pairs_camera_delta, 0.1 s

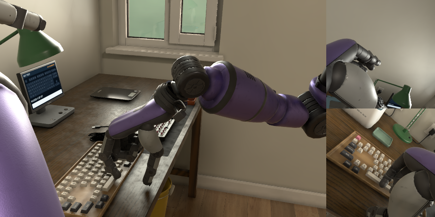R -91 192 975, -2 94 35, -97 -10 21, 40, tips 27 35 216, 26 126 212, 11 76 127, -17 70 112, -37 69 101. L -299 -156 531, 13 -15 98, 97 23 -9, 168, tips 26 18 216, 37 -182 218, 7 -183 219, -22 -184 213, -49 -181 180. Camera 547, 3 -94 -34

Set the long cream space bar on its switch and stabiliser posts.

R: position x=-9 y=-2 z=+1 rotation rx=+0.0 ry=-0.1 rz=+0.2 grip=-1 thumb thumb_x=+0 thumb_y=+0 thumb_z=+0 index index_x=+0 index_y=+0 index_z=+0 middle middle_x=+0 middle_y=+0 middle_z=+1 ring ring_x=+0 ring_y=+0 ring_z=+0 little little_x=+0 little_y=+0 little_z=+0 | L: position x=+0 y=+0 z=+0 rotation rx=+0.1 ry=+0.0 rz=+0.1
